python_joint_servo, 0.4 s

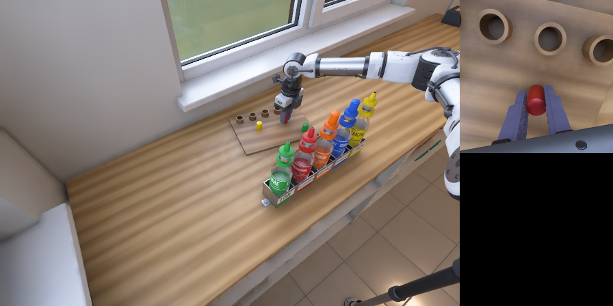R joints 53 85 -101 90 -95 79 -157, 785 -78 36, 0 0 -100, 25 -97 0, 21. Torso joints 690. Base. Camera 248 426 661, 59 -28 -76, -47 -88 -4
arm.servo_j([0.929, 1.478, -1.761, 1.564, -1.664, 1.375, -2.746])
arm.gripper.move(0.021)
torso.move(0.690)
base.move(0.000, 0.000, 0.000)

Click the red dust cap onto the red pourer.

arm.servo_j([0.963, 1.575, -1.681, 1.669, -1.577, 1.455, -2.693])
arm.gripper.move(0.000)
